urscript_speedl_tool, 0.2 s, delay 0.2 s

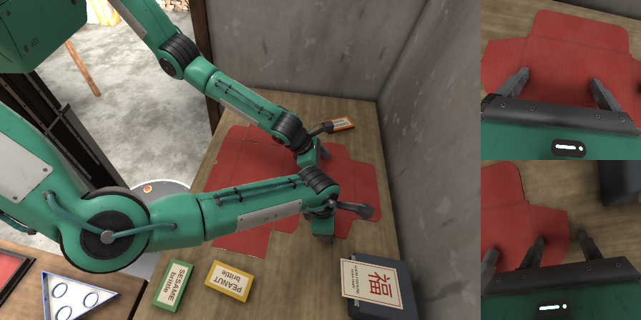R 215 616 259, 36 93 -2, -23 7 -97, 61. L 251 615 449, 67 72 -17, -24 0 -97, 110. Base. Camera 633, -3 78 63, 100 3 0

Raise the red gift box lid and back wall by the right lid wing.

speedl(in_tool([0.000, -0.043, -0.001, 0.00, 0.00, 0.00]), a=5) # right
rq_move(115) # right
speedl(in_tool([0.000, -0.002, 0.000, 0.00, 0.00, 0.00]), a=5) # left
rq_move(0) # left
set_base([0.000, 0.000, 0.00])
